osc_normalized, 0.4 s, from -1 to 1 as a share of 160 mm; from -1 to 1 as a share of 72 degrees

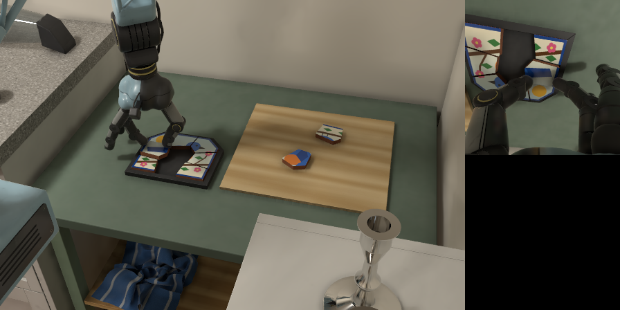R 627 -29 829, 3 0 -100, -15 99 0, 34, tips 0 -29 176, 30 98 175, 0 28 177, -30 95 177. Camera -246 -537 1587, 73 27 -63, 32 -95 -3

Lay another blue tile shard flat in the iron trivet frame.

[0.000, 0.026, -0.059, 0.003, -0.006, 0.004, 0.75, 0.000, 0.000, 0.000, 0.000, 0.000, 0.000, 0.000, 0.000, 0.000, 0.000, 0.000, 0.000]
